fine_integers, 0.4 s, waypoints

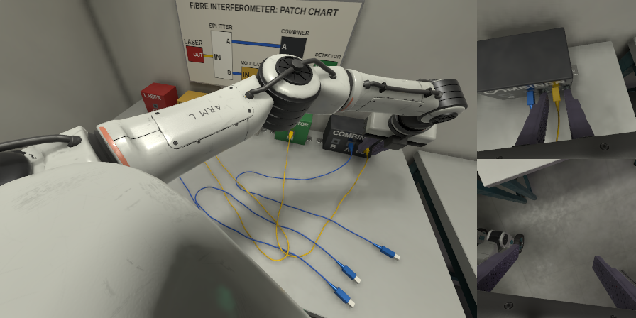R 283 -543 233, 0 0 -100, 0 -100 0, 128. L 718 87 58, 45 22 -87, 44 -90 0, 27. Base. Head 45 45. Camera 127 58 453, 50 50 -71, 71 -71 0
28277,-54255,23333,-31416,4,-1,12800,71845,8692,5768,-28522,-6599,-7649,2724,0,0,0,7870,7869

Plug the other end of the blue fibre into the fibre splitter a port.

28379,-54224,23285,-31416,3,-1,12800,70694,8072,7935,-28560,-6475,-7629,2724,4,12,2,7869,7870
